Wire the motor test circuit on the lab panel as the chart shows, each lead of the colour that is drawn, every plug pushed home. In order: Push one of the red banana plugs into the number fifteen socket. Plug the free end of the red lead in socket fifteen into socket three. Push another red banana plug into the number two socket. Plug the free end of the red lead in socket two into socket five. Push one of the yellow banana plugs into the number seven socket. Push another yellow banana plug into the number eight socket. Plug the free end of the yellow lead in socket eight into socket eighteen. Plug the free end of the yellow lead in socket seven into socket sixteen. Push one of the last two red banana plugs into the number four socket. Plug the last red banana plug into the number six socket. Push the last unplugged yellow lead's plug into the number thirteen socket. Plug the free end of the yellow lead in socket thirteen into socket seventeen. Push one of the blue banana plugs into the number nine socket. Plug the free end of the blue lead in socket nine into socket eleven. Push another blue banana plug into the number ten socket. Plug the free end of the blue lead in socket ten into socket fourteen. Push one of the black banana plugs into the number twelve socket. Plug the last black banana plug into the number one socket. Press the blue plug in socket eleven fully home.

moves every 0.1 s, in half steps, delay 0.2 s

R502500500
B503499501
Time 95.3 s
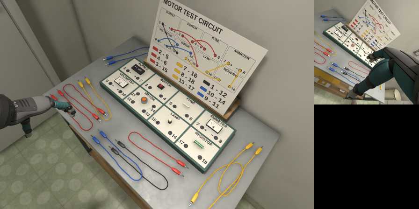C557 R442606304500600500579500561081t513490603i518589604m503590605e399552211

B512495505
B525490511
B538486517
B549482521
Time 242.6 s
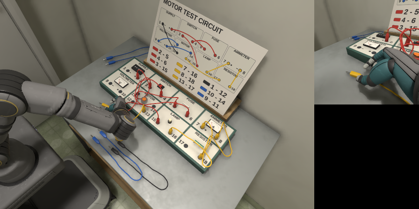C557 R458676360435569532545500590012t513522605i513557605m505536562e420595316

R479530513t500505500i500496500
R483528511t500505500i500496500
R488520507t500505500i501495500
Rt500505500i501495500
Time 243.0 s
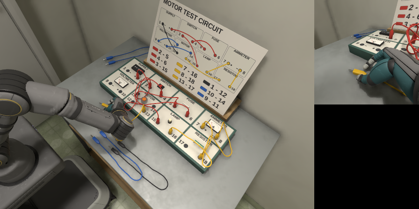C557 R456680362434568532544500590008t513525605i513554605m505536562e420596317

Rt500505500i501495500
Rt499505500i500495500
Rt499506498i500494498m500500499
R500498500t500512495i502488495m500500497
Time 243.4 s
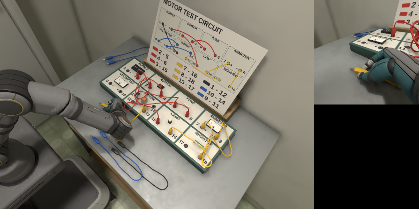C557 R455681363434568532544500590002t514529605i514550606m505536562e421597317

R502476498498500498500t500517492i503483492
R508446494496498496500i503484493m500500497
R525404485493498488500t500512496i502489496m500500497
R543372477489498477500t500508498i501493498
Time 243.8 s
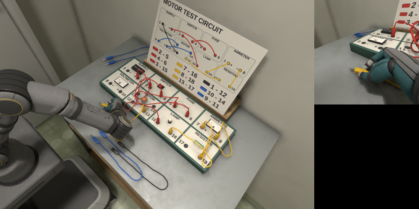C557 R455680363434568532544500590000t514530604i514549605m505537560e421596317

R560352466484498469500t501509497i501491497m500500497
R573350456480498461500t501512496i501489496
R589382447477498453500t502513495i502487495m500500497
R604422438473498442500t502515495i502486494
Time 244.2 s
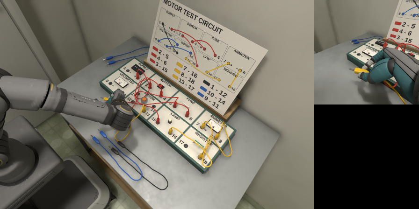C557 R461662359443577527543500590001t513530604i514549605m505537557e413590314

R616458433470498436500t501513496i502487495m500500498
R622480429468498434500t501511496i502489496m500501498
R625490427468498432500t501513496i502488496
R625496427468496432500t502515495i503486495
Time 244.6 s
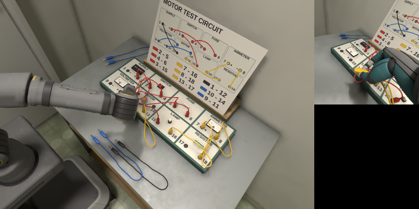C557 R477650350467593515542500591001t513530604i513549605m505537554e409588312

R625498427468496430500t502517494i503484494
R628500429468496430500i503483493
R638502436468498428500
R648504443468498428500
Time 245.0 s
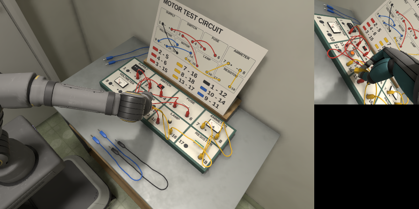C557 R497650339502600500540500592001t514531604i515549606m505538553e411589312

R655504449468498428500
R655508451468498430500
R641532452472498434500t505516494i498482492
R617560457475498442500
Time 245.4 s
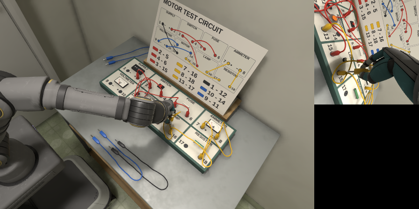C557 R520650330537591485538500592000t512531604i518549606m505538553e417593313

R572584462482500461500t507516494e542532470
R528590468t508516493i493483491e524516465
R486570467497502490500t510515494e500494462
R462544466t511512495i493486493
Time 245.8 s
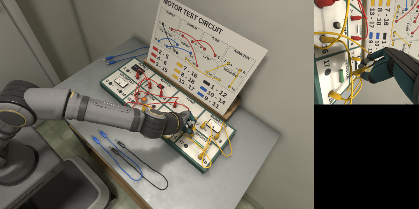C557 R538657323561575475537500593000t510533603i525545605m505538553e426599312

R464520472500500498500t504508498i496492497
R475508482t501512496i497490496
Rt499509497i496493497
hold
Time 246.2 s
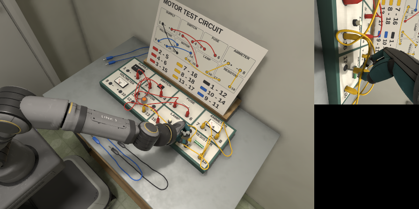C557 R534664318563573474538500593001t514529605i517548605m505538553e425598306

hold
hold
hold
hold
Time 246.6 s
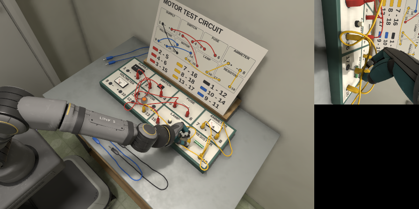C557 R533664318563573474538500593001t512530604i513549605m505538553e424597306

R498500502502500496500
R498502504506500494500
R498504504
R498508504504500496500
R498510502502500496500
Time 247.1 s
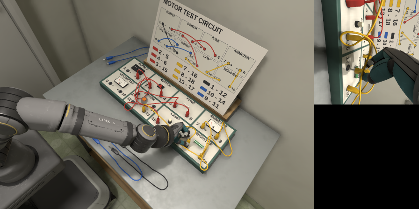C557 R533664318564573475538498593001t512530604i513549605m505538553e424597305

R498514500502500496500
R498514498504500494500
R498514498506500494500
R498512498506500494500
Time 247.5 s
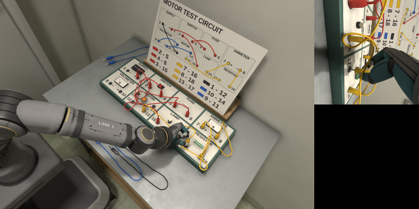C557 R533666318566572477538496593001t512530604i513549605m505538553e424597304

hold
Rt502510497i501489497
Rt503512496i502488496
Rt503514496i503486495
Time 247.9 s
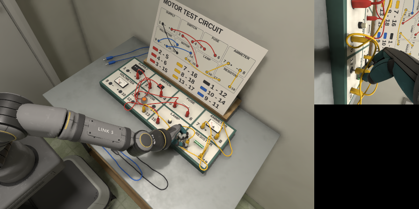C557 R533667318568570479538492592001t511530604i513550605m505538553e424597302

Rt503515495i503484494
Rt503517494i503483493
Rt503518493i502482492
Rt505527487i504472485
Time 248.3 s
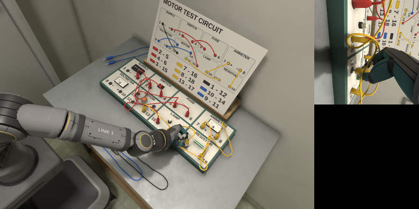C557 R533668318568570479537492592000t511531604i515549606m505538553e424597302

R500504498t506534481i503466479
R500508498t506534480i504466478
R500514498t506531483i505469482
R500518500t507534481i506467479
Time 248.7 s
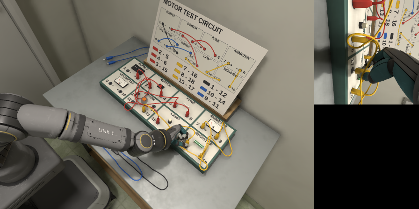C557 R533668318568570479537492592000t510531604i514548605m505538553e424597302

R500522498t508534480i507466478
R502526500
R502528498
R502526498
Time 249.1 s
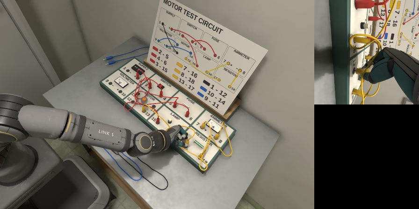C557 R532669318568570479537491592000t508532604i513549605m505538553e425597301

Rt510534481
R504514498t510528485i506471483m500500501
R504504498t509511495i503487494m500500502
R504500498t508494501i500504500m500498506
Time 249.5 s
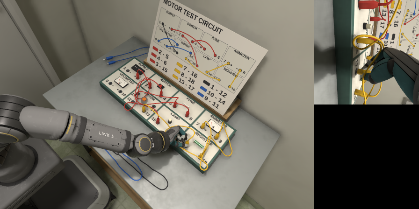C557 R532670318569570479537491592000t505532603i513549605m505538553e425598301

Rt507490501i499509500m500499505
R502498500t507490501i498510500m500500505
Rt504491501i498508500m500501503
Rt502493500i499502500m500501503
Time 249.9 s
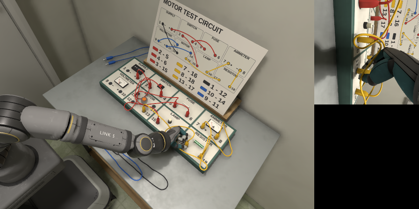C557 R533671318568571479538492592007t512526604i514554605m505536558e425598301

Rt501495500m500500502
Rt500497500
Rt499499500m500500501
R502498500500494500500m500500501
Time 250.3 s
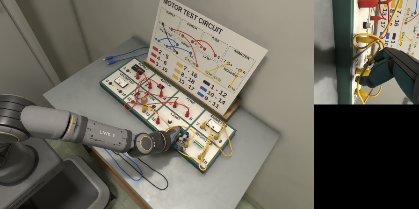C557 R533670318568570479538492592017t515518604i512558605m505537561e425598301

R502494496500472500500t499501500
R502492492500456500500t499503500i500497500
R500494492500460500500t499504500i500496500
Rt499504500i500496500
Rt499503500i500496500
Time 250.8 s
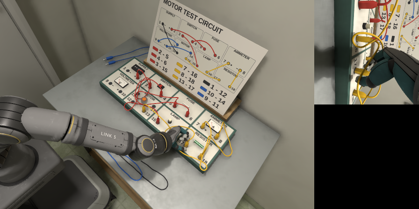C557 R533670318570570485529492595015t514519604i513557605m505537562e426599300

R500500500500496500500t499503500i500496500
Rt500503500i501496500
Rt500503500i501496500
Rt500503500i500497500
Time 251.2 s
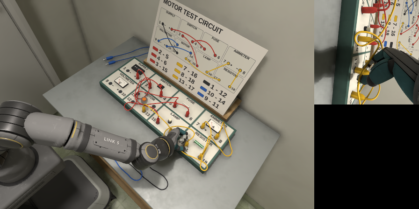C557 R533669317571570493518492598008t513524604i513552605m505537562e428600299

Rt500503500i500501500
Rt500503501
Rt500503501
Rt500504500
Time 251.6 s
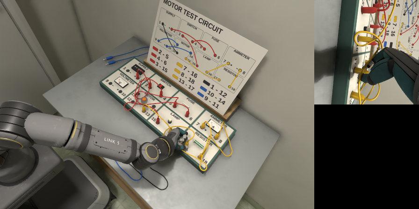C557 R533669317571570493518492598004t513527604i513551606m505537562e428600299

Ri500497499
Rt502517493i503482494m500500498
Rt504529485i506471485m500500497
Rt505535480i507466480
Rm500500497
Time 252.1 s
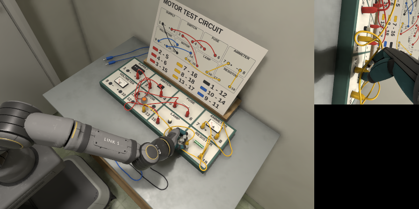C557 R533669317571570493518492598001t513530605i514550605m505537562e428600299

hold
Rt505534480m500500497
hold
hold
Ri507467479m500500498
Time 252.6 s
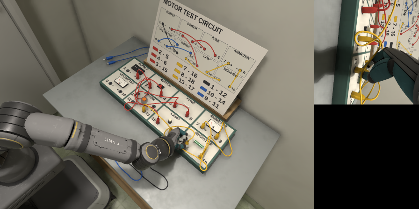C557 R533669317571570493518492598000t512531604i513549605m505537557e428601299

hold
R500498502
Rm500500498
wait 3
R500502502
R500506502
R500510502
R500514500
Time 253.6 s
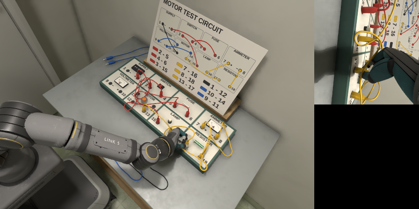C557 R533669318571570493518492598000t512531604i514549605m506537554e428600299

R500518500
R500520500
R500522500
hold
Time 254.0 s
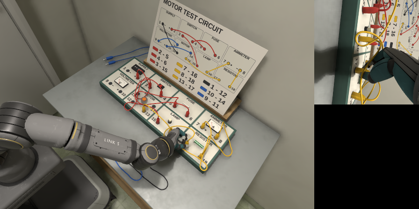C557 R533670318571570493518491598000t510532604i514549605m506537554e428601299

Rt508533481i507467480m500501499
R502506500t507524488i505475487m500500501
R502498500t505506497i501493496m500500504
R502496500t505491501i500506500m500500506
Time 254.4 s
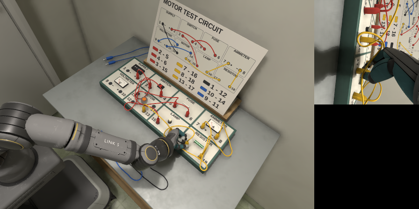C557 R533671318571570493518491598000t508532604i513549605m506537553e428601299

Rt504490501i499508501m500499504
Rt504490501i500509501m500500502
Rt502492500i499505500m500500502
Rt501494500i500501500
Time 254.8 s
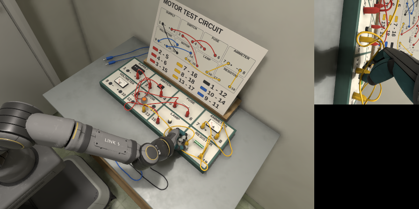C557 R533670318571570493518492598006t512526604i513553605m506537558e428601299

hold
Rm499500502
R498496500t500499500i500499500
R486480501
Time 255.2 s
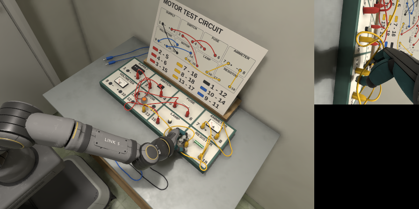C557 R533670318571570493518492598016t514519604i513558605m506537560e428601299

R472456504t499501500m500500501
R459420510498502498500
R457388515496506494500t499503500
R490374525493518482500
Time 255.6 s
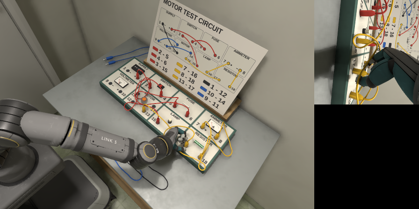C557 R531667318571570493518492598016t513519604i513557606m505537562e426599299

R534374536488532469500
R567386552480548461500e482490531
R576396567474558460500e499502546
R546416595471562474500e507510551
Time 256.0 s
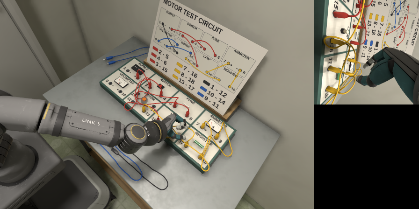C557 R530649321576563483526493596013t513521604i513557606m505537562e417591302

R507442625470558492500
R467472646477544515500
R440496659484526527500
R422516660494506536500
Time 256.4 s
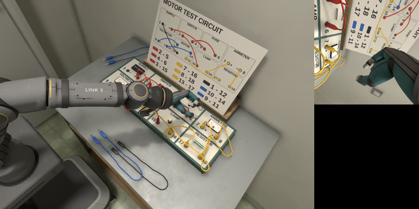C557 R537636334574547453554500584013t513522604i513557606m505537562e417592309

R415528657500492540500
R409532651504482540500
R407532649505476542500
R401530644506470540500
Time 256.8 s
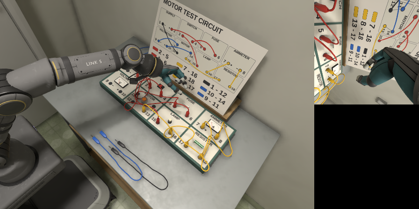C557 R526638357563557447557514581013t513522604i513557606m505537562e419595316

R397526642508466541500
R394522638510462539500
R390518636510460537500e515518519
R386512631512458537500
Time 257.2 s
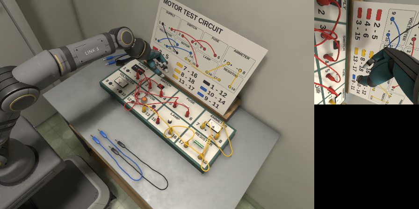C557 R510643379557571457540522589013t513522604i513557606m505537562e420597320

R382510627512456535500
R378504623514454535500
R375504619514452533500
R371514613514450533500
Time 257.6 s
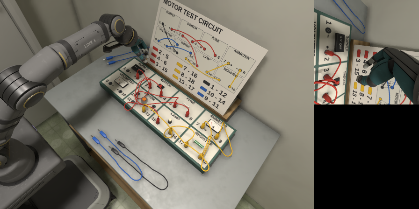C557 R493645400550582473516522596013t513522604i513557606m505537562e422600323

R372528605516450531500
R376558593516452527500
R383586581517456525500
R390606572515458523500
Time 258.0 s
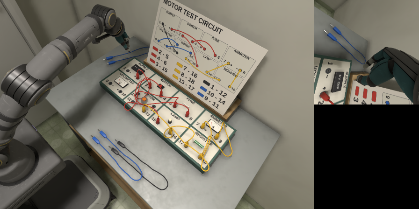C557 R473648417540591491487516598013t513522604i513557606m505537562e423603327

R396616562513462521500
R411606553513466519500
R428588540511472515500
R452556525
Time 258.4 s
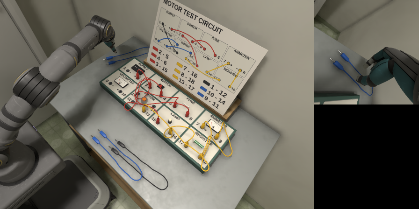C557 R456664429529595505465506594013t513522604i513557606m505537562e426608330

R473530512
R488512505502496502500
hold
hold
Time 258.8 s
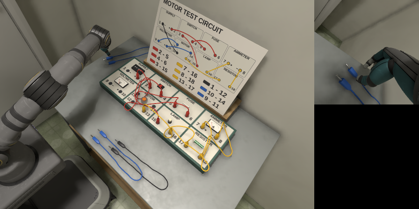C557 R448673433524597511456500590013t513522604i513557606m505537562e429613332

hold
hold
R502498498
hold
R504498496
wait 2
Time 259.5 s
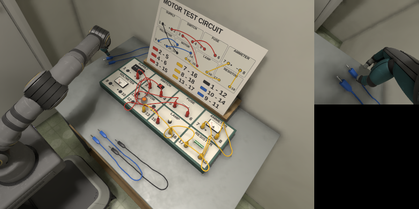C557 R447673433523597511456500590013t513522604i513557606m505537562e429613332

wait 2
R502508500
R502518500
R504530502e512520503
R506538502t500502500i500497500
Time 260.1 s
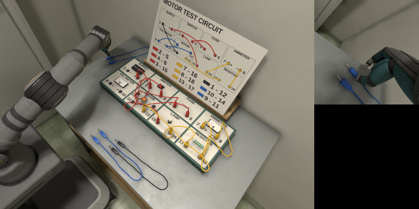C557 R448673433523597511456500590013t513522604i513557606m505537562e429613331

R506538502t500504500i500494500
R506534502
R504522502t500504500i500494500
Rt500503500i501494500
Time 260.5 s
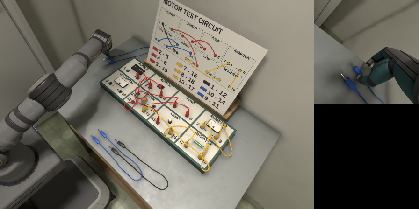C557 R448678433523597511456500590010t513523604i513555606m505537562e431616332

Rt500503500i501494500
Rt500504500i501493499
Rt500502499i501495498
R502498498500502500500t501509497i502489496m500500499
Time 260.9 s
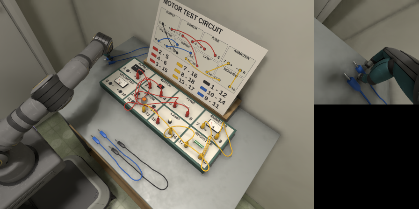C557 R449681434523597511456500590004t513526604i513549606m505537562e432618333

R500480496500506500500t501515494i503484493m500500497
R498460492500514500500t502518494i503483493
R495454484500528500500t501511496i501488495m500500497
R491462475500544500500t501506498i500493497m500500497
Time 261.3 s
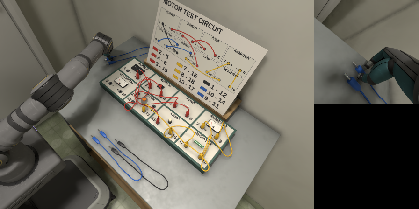C557 R449680434523597511456500590002t513527604i514547606m505537561e431617332

R490478469500556500500
R490490465500564500500t501507498m500500497
R490496463500568500500t501509498i501491497
R490498463500568500500t502511497i502489496m500500498
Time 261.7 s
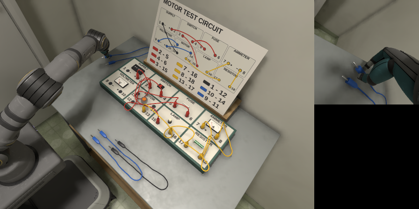C557 R448675431525597507473500596003t513527604i513547605m505537557e426608330

R490498463500570500500t502513496i502488495m500500498
R492496463500570500500t502514495i503486494m500500498
R492496463500568500500t502516495i503484494m500500498
R494500466502566500500t502517494i503484493
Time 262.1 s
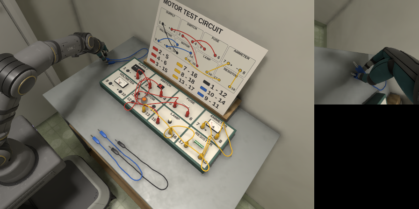C557 R446675425526597497508501600002t513527604i514547605m505537555e412597332

R496512470502556498500
R497524478502544498500i500483492
R499534484500530498500t504513495i503486494
R499534490500518500500t503508498i501491497
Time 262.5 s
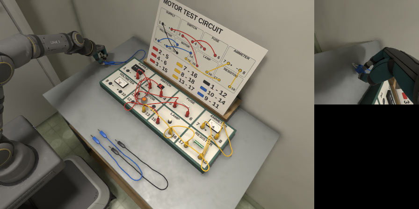C557 R445675419523597489541500591001t512528604i514547605m505537553e400593335

R498526494t501502500i497497499
Rt500499500i497501500
Rt500499500i498501500
Rt500499500i499502500
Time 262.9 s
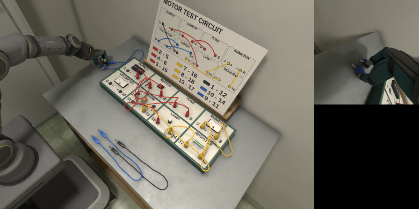C557 R444680417522597487553500585003t512527604i515547606m505537553e397594338

R502502500t500498500i499503500
hold
Rt500498499i499503499
Ri499503500
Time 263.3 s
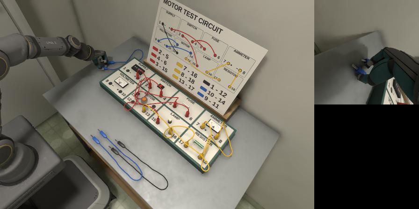C557 R444681417522597487553500585006t512525604i514549606m505537553e396594338

Ri500503500
R502500498500500502500i500503500
R504500498509500515500
R506500496518500531500t501501501i499504500m500499509
